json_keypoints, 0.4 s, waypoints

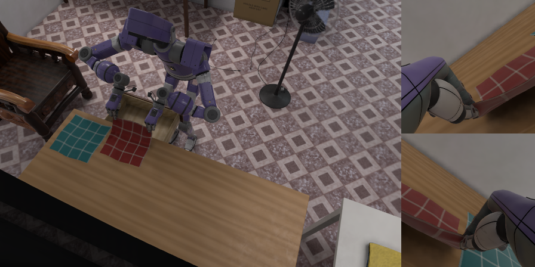R 467 -147 902, 32 1 -95, 95 2 33, 0, tips 15 42 125, 16 53 126, 6 45 63, -10 43 56. L 461 78 901, 32 1 -95, -95 0 -32, 0, tips 17 -38 125, 18 -52 126, 6 -45 63, -10 -44 55. Base. Camera 1078 644 2184, -48 -20 -86, -41 91 1
{"right": {"points": [427.8, -148.5, 1015.1, 457.3, -147.3, 898.4, 476.2, -146.8, 904.9], "thumb": [14.7, 42.5, 125.5], "index": [16.4, 53.1, 126.1], "middle": [6.5, 44.9, 63.0], "ring": [-9.9, 42.9, 55.7]}, "left": {"points": [422.9, 77.2, 1015.0, 451.7, 78.4, 898.1, 470.7, 78.5, 904.5], "thumb": [16.8, -38.2, 125.4], "index": [18.3, -51.6, 125.8], "middle": [6.3, -44.8, 62.9], "ring": [-10.0, -43.5, 55.5]}, "base": [0.0, 0.0, 0.000]}

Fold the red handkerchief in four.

{"right": {"points": [466.4, -147.9, 1043.5, 470.5, -147.2, 923.1, 490.8, -146.7, 925.6], "thumb": [15.8, 59.4, 119.8], "index": [19.2, 36.6, 119.8], "middle": [6.5, 44.1, 63.5], "ring": [-9.8, 42.8, 55.8]}, "left": {"points": [462.7, 77.4, 1042.8, 466.7, 78.5, 922.5, 486.6, 78.6, 924.8], "thumb": [16.0, -55.4, 119.2], "index": [19.3, -37.3, 120.2], "middle": [6.4, -44.6, 63.2], "ring": [-10.0, -42.9, 55.6]}, "base": [-0.4, -0.3, 0.000]}
